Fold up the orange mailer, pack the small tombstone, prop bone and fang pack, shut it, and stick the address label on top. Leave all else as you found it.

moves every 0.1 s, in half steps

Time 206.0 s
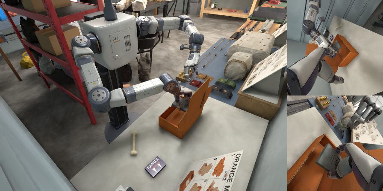C540 R552664421525594477567500574075t514504624i523594626m506594625r490543556l478542551e449619386 L570643461531591471569500573080t515501625i524406626m506405625r490460566l479461559e571596571

R521600520
R508608507
R498596500
R498568498t501513500i500495500m500493500
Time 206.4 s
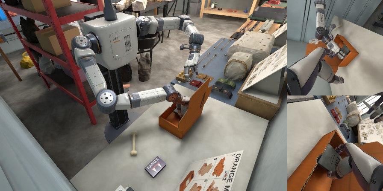C540 R555684424526594478566500575075t515504624i523594626m506594625r490543556l478542551e451628392 L570643461531591471569500573080t515501625i524406626m506405625r490460566l479461559e571596571

R498536500t500504500i500498500m500498500
R500514500500500500500t500499500i500501500m500501500
Rt500497500i500502501m500503500
Rt500496500m500505500
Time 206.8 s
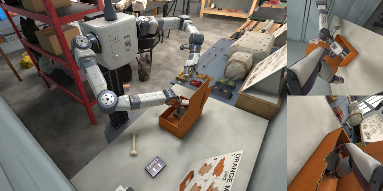C540 R555689424526594477566500575078t515502624i523595626m506595625r490543556l478542551e451630393 L570643461531591471569500573080t515501625i524406626m506405625r490460566l479461559e571596571

Ri500503500
Rt500495500i500501499m500501500r500498504l500499503
Ri500500499
Rr501497504l501497504
